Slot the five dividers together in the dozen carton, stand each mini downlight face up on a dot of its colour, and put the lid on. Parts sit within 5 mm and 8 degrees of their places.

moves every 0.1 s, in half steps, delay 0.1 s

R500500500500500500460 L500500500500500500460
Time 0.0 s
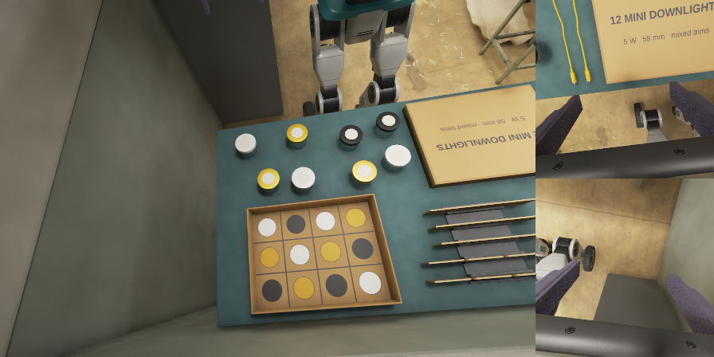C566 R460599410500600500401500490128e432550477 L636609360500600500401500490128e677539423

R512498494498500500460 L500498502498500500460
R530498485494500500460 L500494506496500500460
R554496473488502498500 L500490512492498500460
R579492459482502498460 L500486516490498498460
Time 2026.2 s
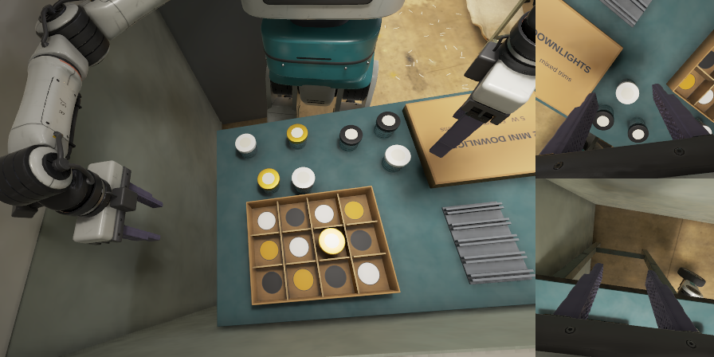C566 R416625279500600500491500600063e398566352 L566608311499600500436500423080e635547340

hold
hold
hold
L494516506
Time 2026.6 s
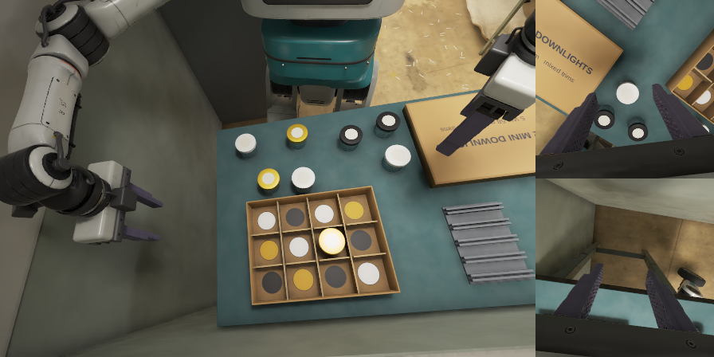C566 R416625279500600500491500600063e398566352 L566606310500600500436500423080e635547340

L488534512e496498496
L478554518
L470570525
L466584529
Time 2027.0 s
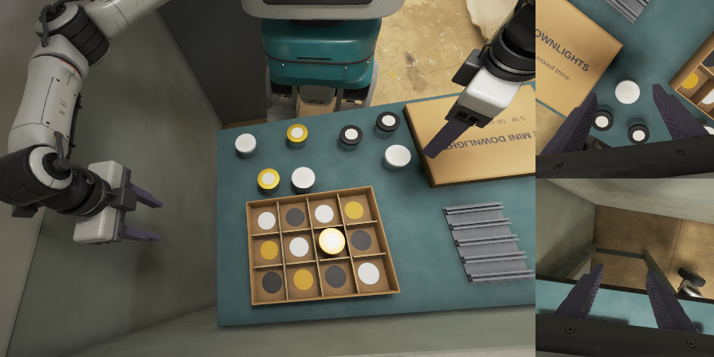C566 R416625279500600500491500600063e398566351 L563615313500600500436500423080e634547339

L464592529
L470586525e475508464
L478574518
L488556510
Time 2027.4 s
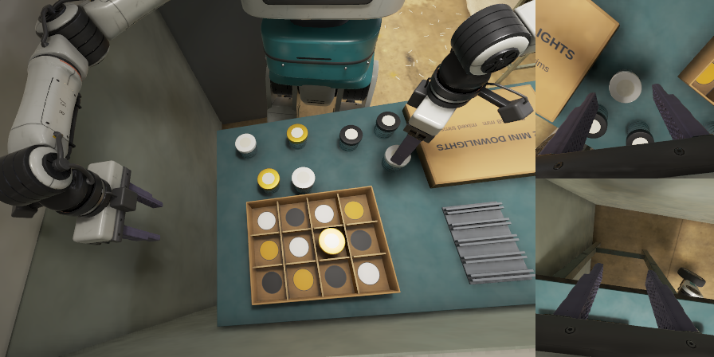C566 R416625279500600500491500600063e398566351 L556634319501600500436501423080e629549331

L496538504
L498518500
L500506500
hold
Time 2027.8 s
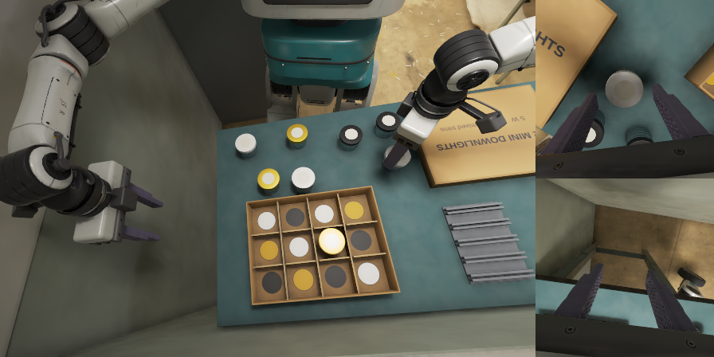C566 R416625279500600500491500600063e398566351 L555641320500600500436500423080e626551327

hold
L504484496
L510466490
L518446484
L524430482
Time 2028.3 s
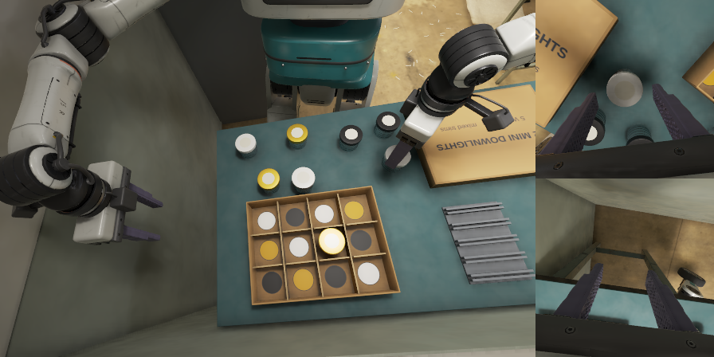C566 R416625279500600500491500600063e398566352 L556637319500600500436500423080e628551329

L530414477e523484538
L532406473e521482536
L530412475e514486528
L526426480e508488518
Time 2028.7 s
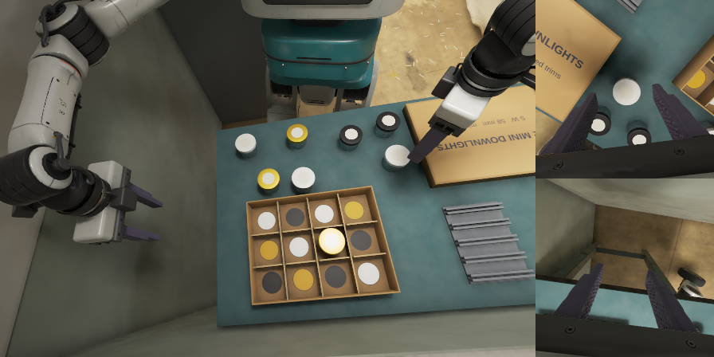C566 R416625279500600500491500600063e398566352 L562619314499600500436500423080e634548337

L518446484
L512464488
L506482494
L502494498
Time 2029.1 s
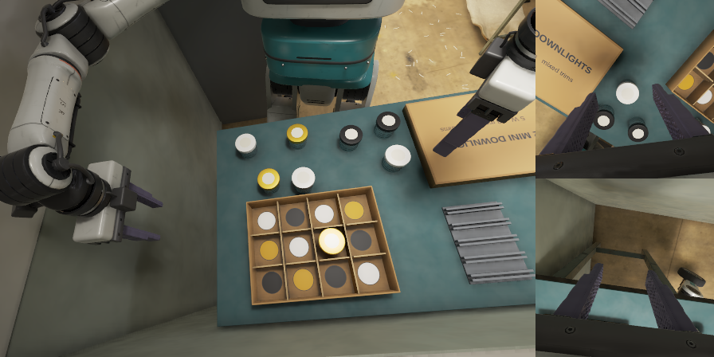C566 R416625279500600500491500600063e398566352 L566607310500600500436500423080e635546340

hold
hold
L494516506
L486534512
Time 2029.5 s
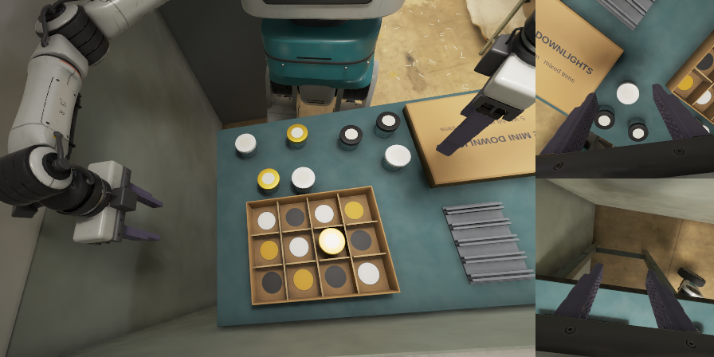C566 R416625279500600500491500600063e398566352 L566606310500600500436500423080e635546340

L478554518
L470570525
L466584529e482504472
L464590529e477502466
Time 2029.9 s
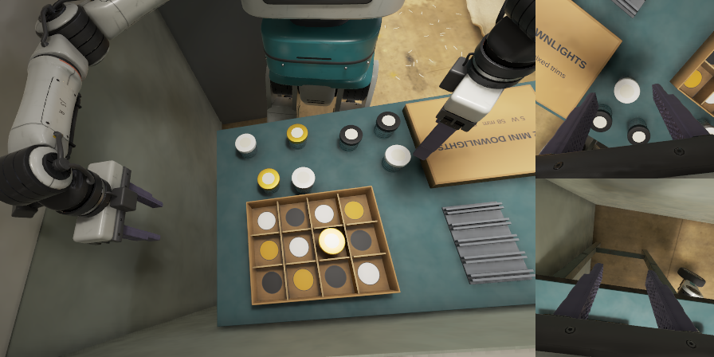C566 R416625279500600500491500600063e398566352 L561619315500600500436500423080e633548337

L470586525
L478574518
L488556510
L494538504
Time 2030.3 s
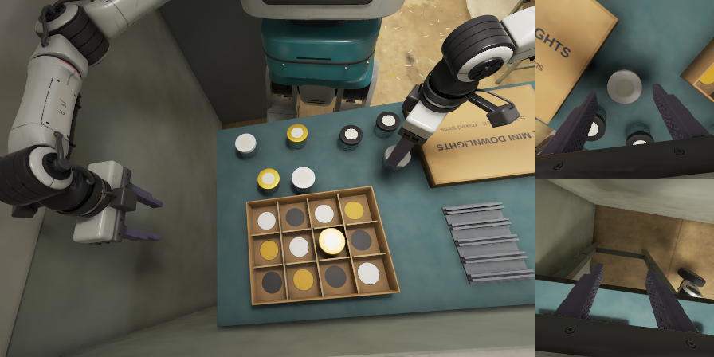C566 R416625279500600500491500600063e398566352 L555637320501600500436501423080e627549329

L498520500
L500506500
hold
hold
L506484496
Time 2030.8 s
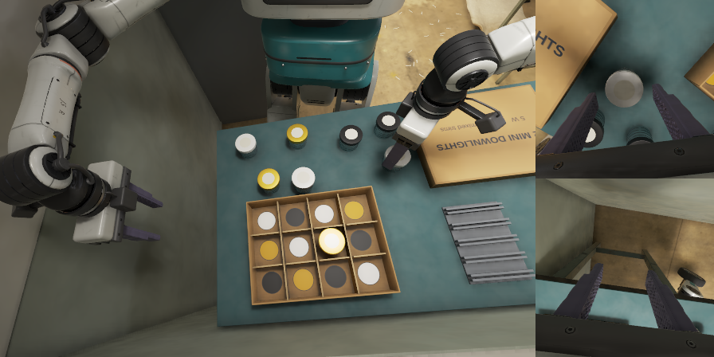C566 R416625279500600500491500600063e398566351 L555641320500600500436500423080e626551327

L512468490
L518446484
L522430482e527482536
L528414478e527480540
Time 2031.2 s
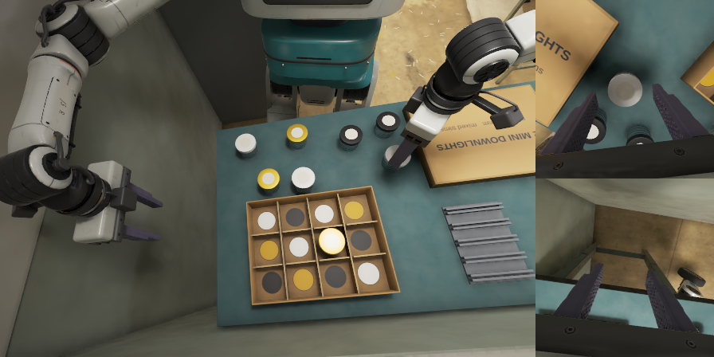C566 R416625279500600500491500600063e398566352 L557634318500600500436500423080e629550331

L532406473
L530412475
L526426480
L520444484
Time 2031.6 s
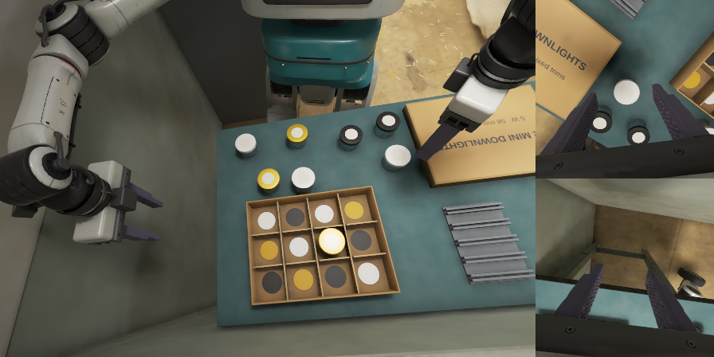C566 R416625279500600500491500600063e398566352 L563615313499600500436499423080e634547339

L512464488
L506482494
hold
hold
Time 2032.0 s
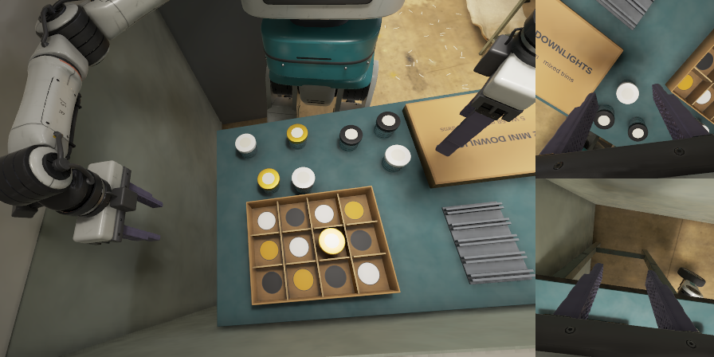C566 R416625279500600500491500600063e398566352 L566606310500600500436500423080e635546340

hold
L494516506
L486534512
L478554518e492500488
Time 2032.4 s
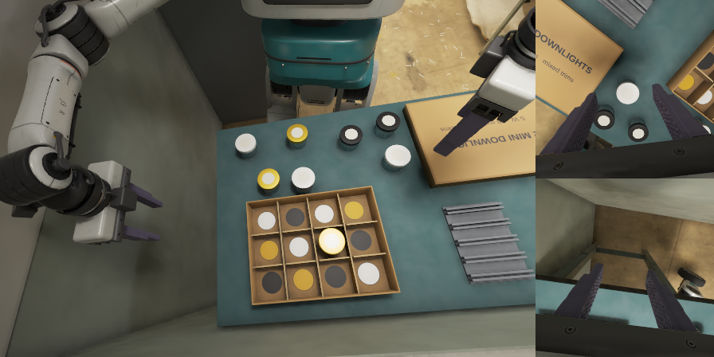C566 R416625279500600500491500600063e398566352 L565608311500600500436500423080e635547340

L470570525e488500482
L466584529e482504472
L464592529
L470586525
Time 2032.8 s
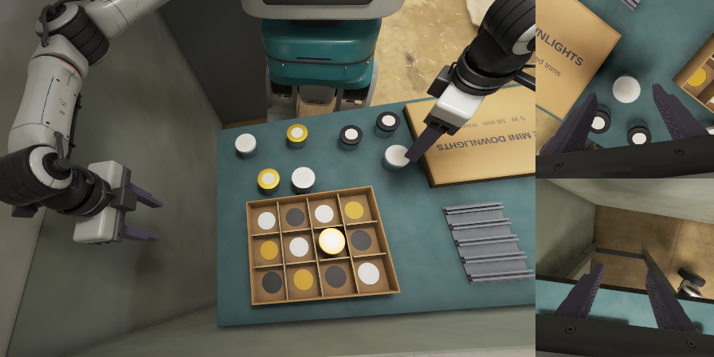C566 R416625279500600500491500600063e398566352 L559624316501600500436501423080e632547335

L478574518
L488556510498500502500
L494538504
L498520502
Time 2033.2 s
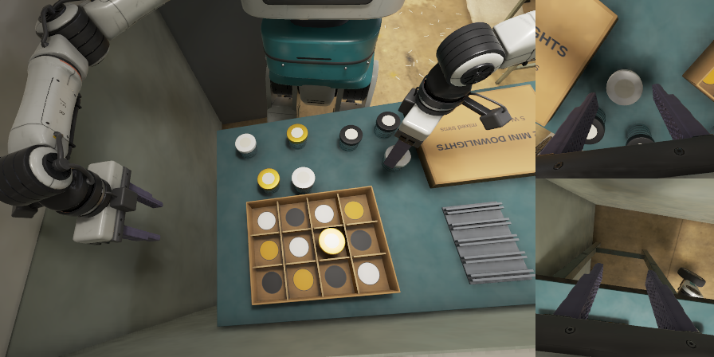C566 R416625279500600500491500600063e398566351 L555639320500600500436500423080e627550328

L500506500
hold
hold
hold
L506484496
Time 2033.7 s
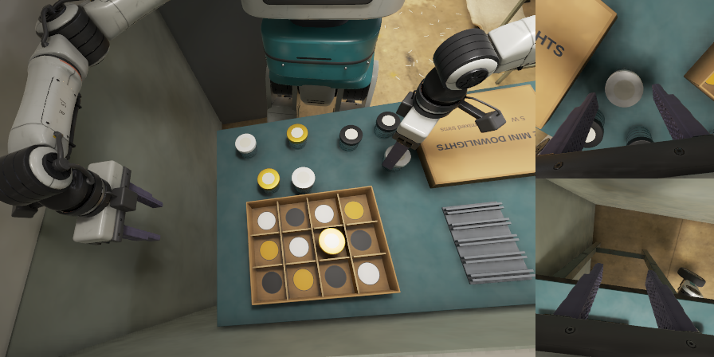C566 R416625279500600500491500600063e398566351 L555641320500600499436499423080e626551327

L512468490e514486520
L518448486
L524430482
L530414477
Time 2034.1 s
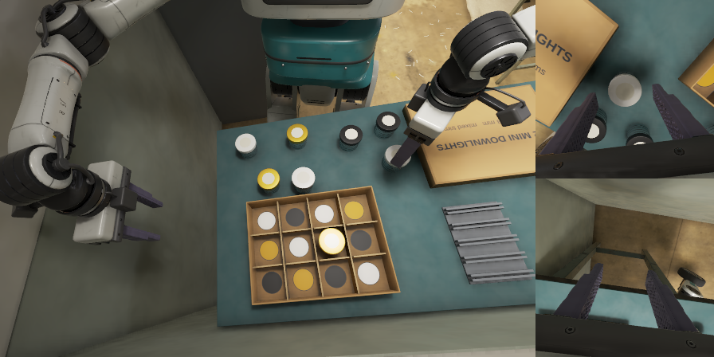C566 R416625279500600500491500600063e398566352 L558632317500600499436499423080e629549331

L532406473
L528412476
L524424480e506482518
L520444484
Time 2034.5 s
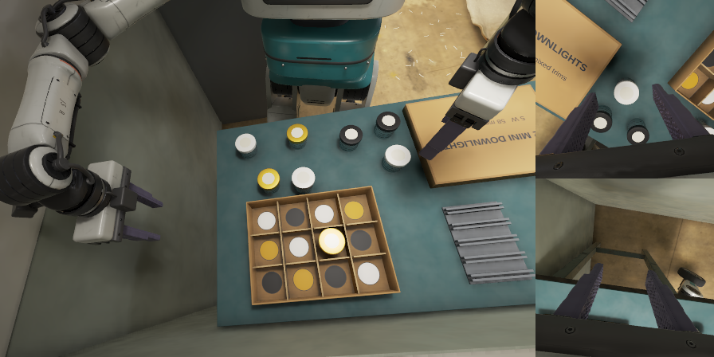C566 R416625279500600500491500600063e398566352 L564613312499600499436499423080e635548339

L514464490
L506484496
L502496498
hold
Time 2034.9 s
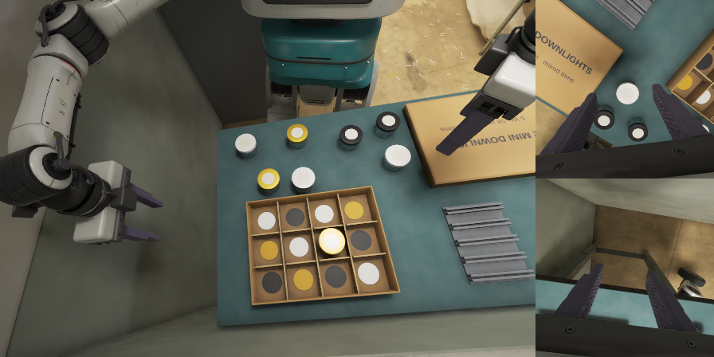C566 R416625279500600500491500600063e398566352 L566606310500600499436499423080e635546341

hold
L494514504
L486532510
L476554518
L470570525
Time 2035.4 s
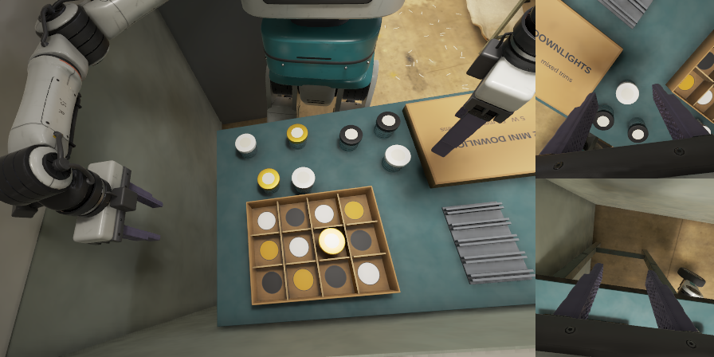C566 R416625279500600500491500600063e398566352 L565609311500600499436500423080e635546340

L466584529e480502472
L465592531
L470586525
L478574516
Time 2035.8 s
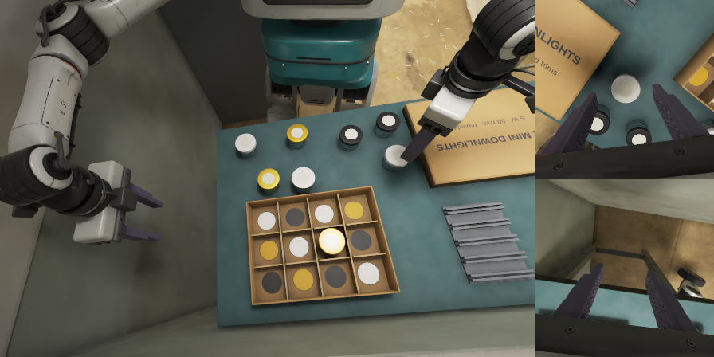C566 R416625279500600500491500600063e398566352 L558627317501600500436500423080e630547333

L488556510
L494538506500500500500
L498520502
hold
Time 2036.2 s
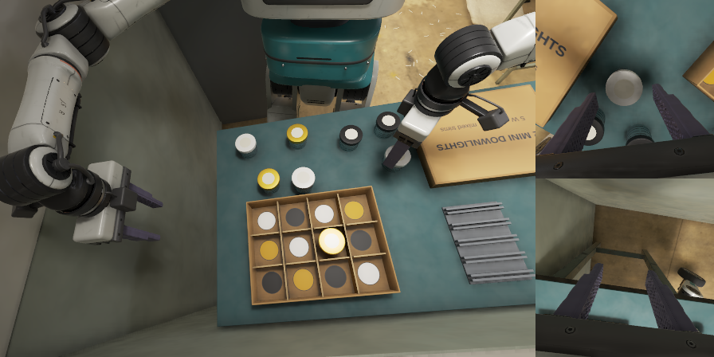C566 R416625279500600500491500600063e398566351 L555640320501600500436500423080e626550327

hold
hold
hold
L506484496
L512468490
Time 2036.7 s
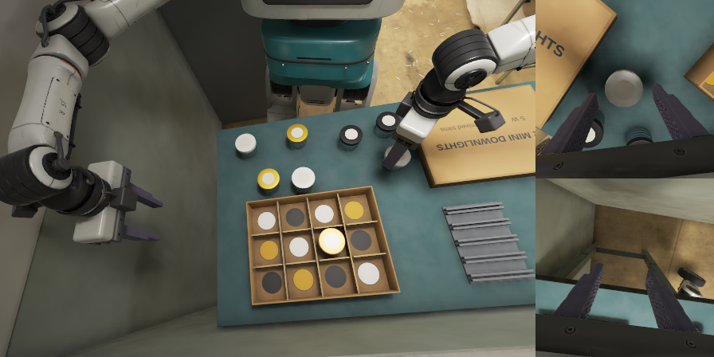C566 R416625279500600500491500600063e398566351 L555641320500600500436500423080e626551327

L518448486e523486530
L524430482e525484536
L528414476e527488538
L532406473e523488536
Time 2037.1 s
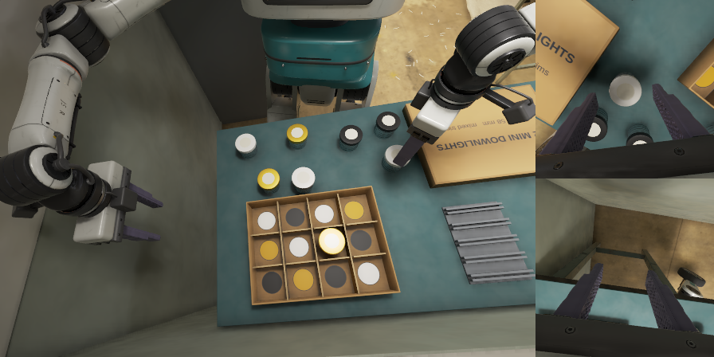C566 R416625279500600500491500600063e398566351 L558630317500600499436500423080e631548333

L530412475e516488528
L526424480e508488520
L520444484
L512464490
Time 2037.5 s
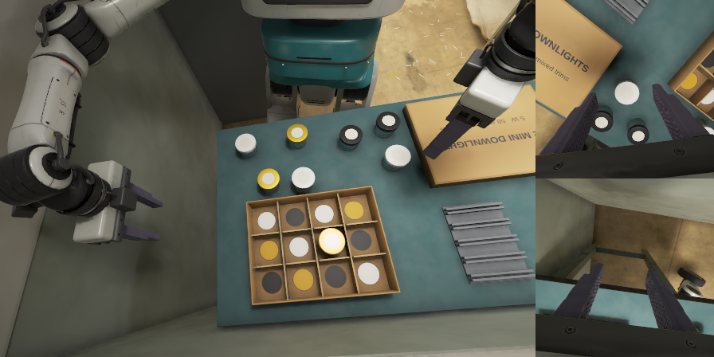C566 R416625279500600500491500600063e398566352 L565611312500600499436499423080e635546340

L506482496
hold
hold
hold
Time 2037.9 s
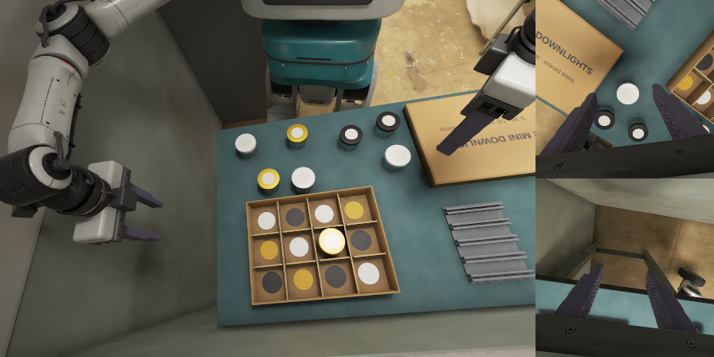C566 R416625279500600500491500600063e398566351 L566606310500600500436500423080e635545341

L494516504
L486534510
L478554518
L470570525
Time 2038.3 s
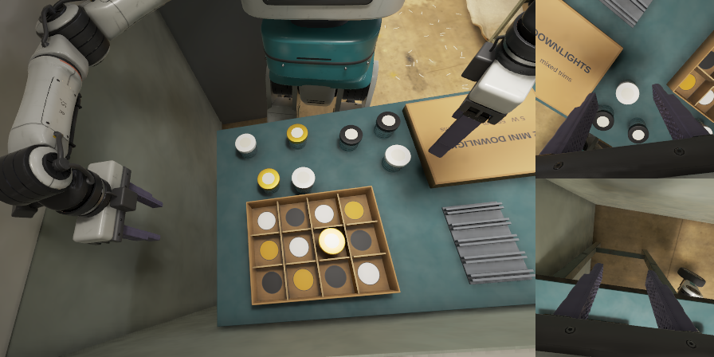C566 R416625279500600500491500600063e398566351 L564611312501600500436500423080e634546340

L466586529e479502470
L464592529e477502464
L470586525e475512462
L480574518e479516468
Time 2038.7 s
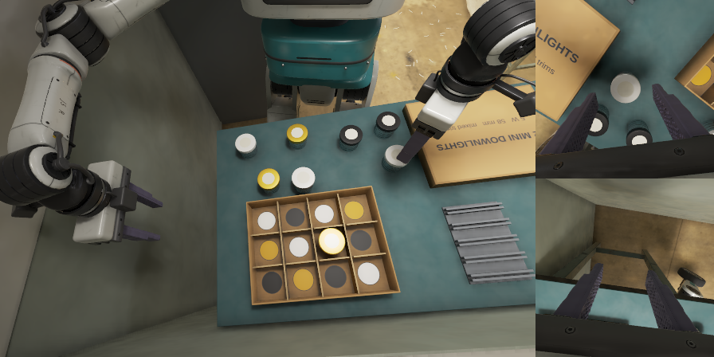C566 R416625279500600500491500600063e398566351 L557629318501600500436500423080e630547333

L488556510
L494538504500500502500
L498520502
hold
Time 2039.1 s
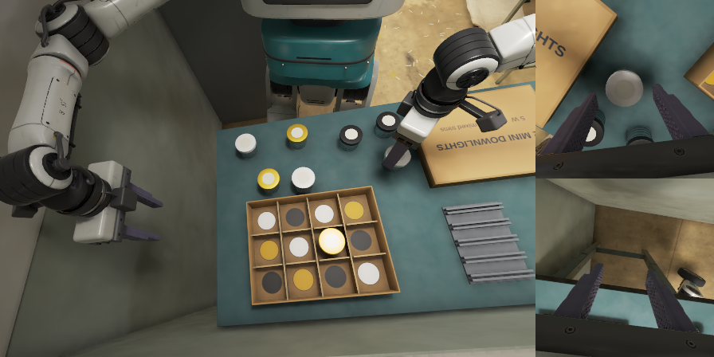C566 R416625279500600500491500600063e398566351 L555641320500600500436500423080e626550327

hold
hold
L506484494
L512466490
L516446486
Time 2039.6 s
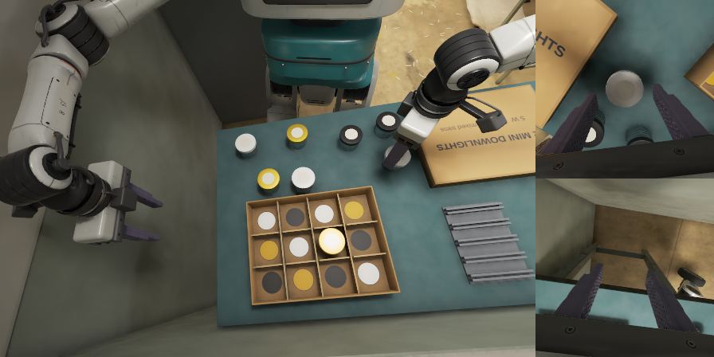C566 R416625279500600500491500600063e398566352 L555640319500600500436500423080e627550328

L524430482
L530414475
L532406473
L528412476
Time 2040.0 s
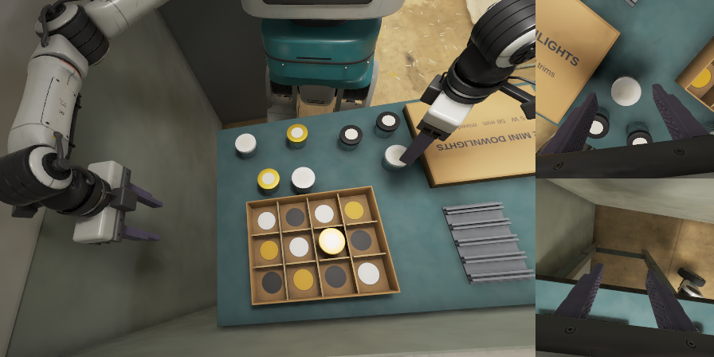C566 R416625279500600500491500600063e398566352 L560625315500600500436499423080e633549335

L524426480
L520446484
L514464490
L506482494
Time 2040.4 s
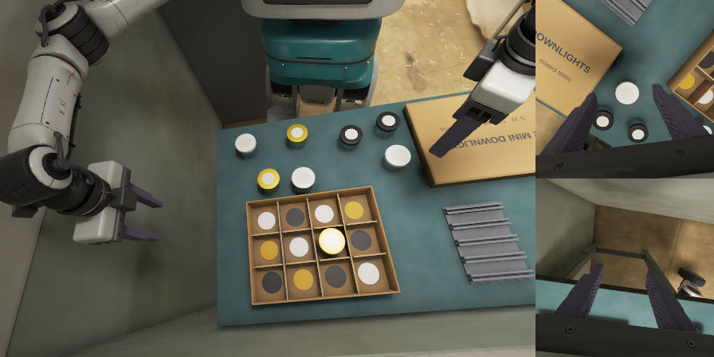C566 R416625279500600500491500600063e398566352 L566608311499600500436499423080e635547340

hold
L500500500
hold
L500502500
L494514504
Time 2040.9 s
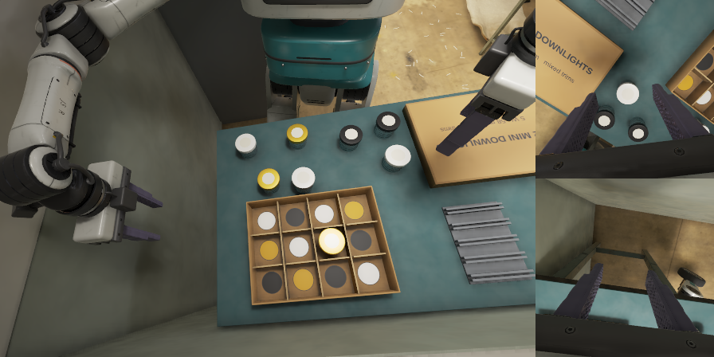C566 R416625279500600500491500600063e398566352 L566606310500600500436500423080e635547340

L486532510
L476552518e492498488
L470570525e488498482
L466584529
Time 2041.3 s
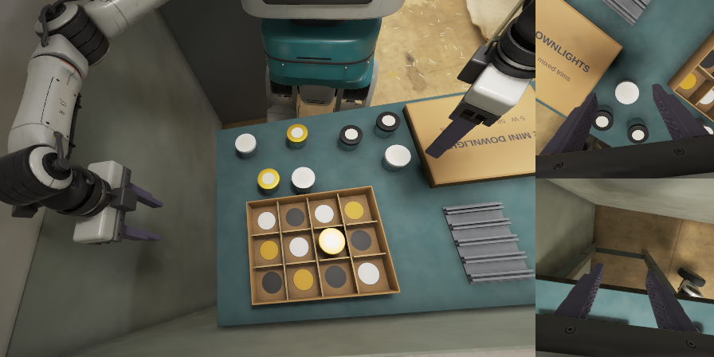C566 R416625279500600500491500600063e398566352 L564613312500600500436500423080e634547338

L467592531
L472586524
L478574518
L488556510e484510478
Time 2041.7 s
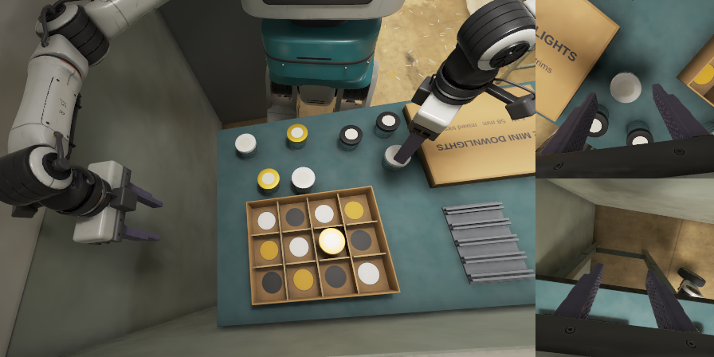C566 R416625279500600500491500600063e398566351 L557632318501600500436500423080e629549331

L494538504
L498520502
hold
hold
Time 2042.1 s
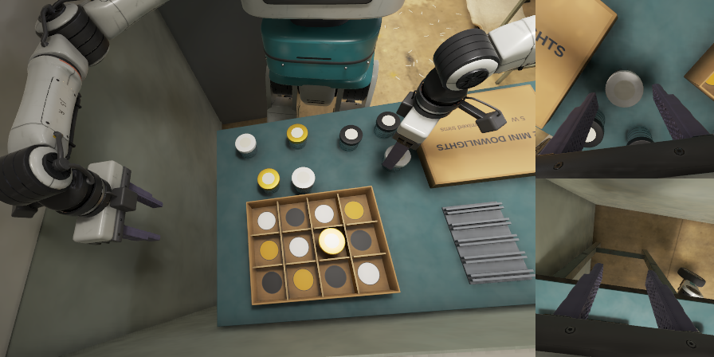C566 R416625279500600500491500600063e398566351 L555641320500600500436500423080e626551327

hold
hold
L504484494
L510466490
L518446486
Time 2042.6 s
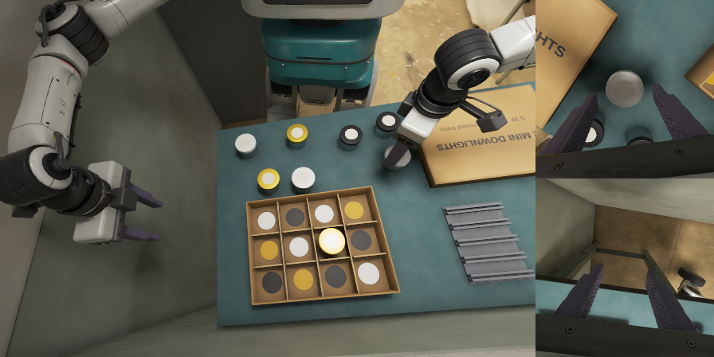C566 R416625279500600500491500600063e398566352 L555639319500600500436500423080e627551328

L524430482
L530416475
L532406473e521484536
L530412475e512482528
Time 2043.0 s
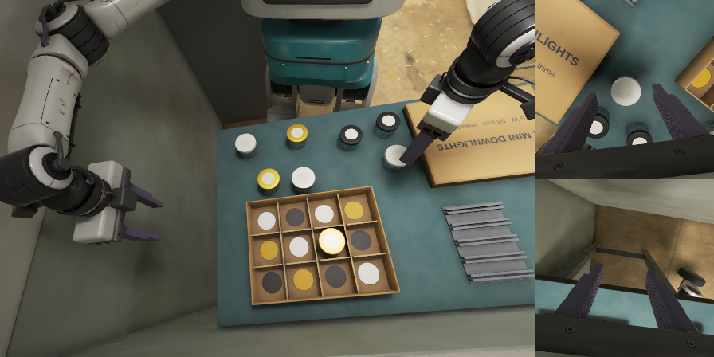C566 R416625279500600500491500600063e398566352 L560625315500600500436499423080e633549335

L526424480e506486518
L520446486
L512464490
L506482494
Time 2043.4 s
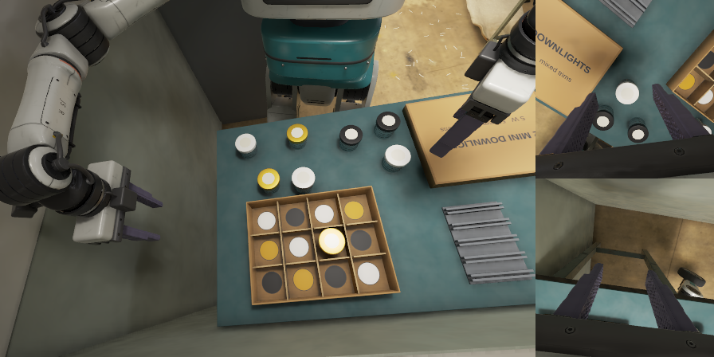C566 R416625279500600500491500600063e398566352 L566608311499600500436499423080e635547340

hold
hold
hold
L492516506
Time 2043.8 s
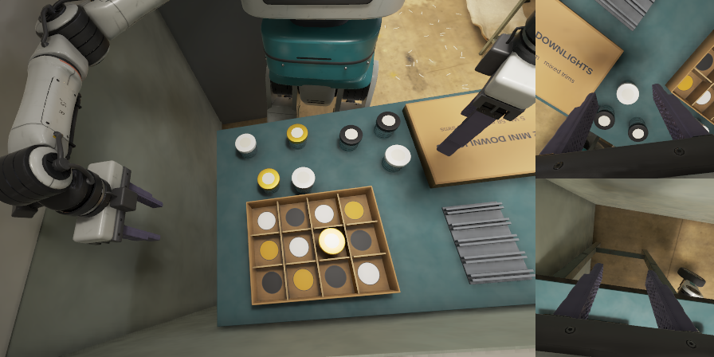C566 R416625279500600500491500600063e398566352 L567606310500600500436500423080e635546340

L486534512
L478554518
L470570525
L466584529e480500472
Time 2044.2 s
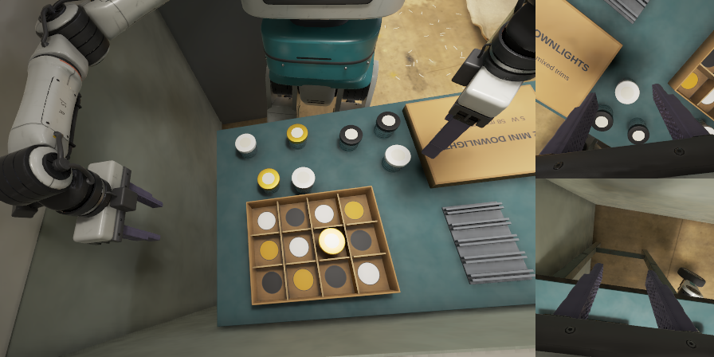C566 R416625279500600500491500600063e398566351 L563615313500600500436500423080e634547339

L464592529
L470586525
L480574518
L488556510
